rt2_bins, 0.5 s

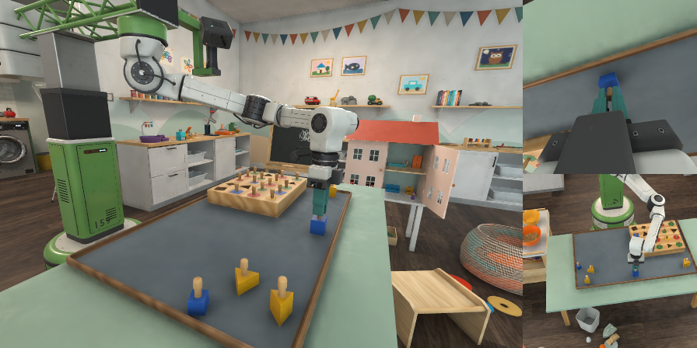R 914 19 814, 0 0 -100, -12 -99 0, 12. Base. Camera 1018 -572 1050, -41 88 -24, 90 43 3

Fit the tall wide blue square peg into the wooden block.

0 127 128 163 128 128 128 254 128 128 128
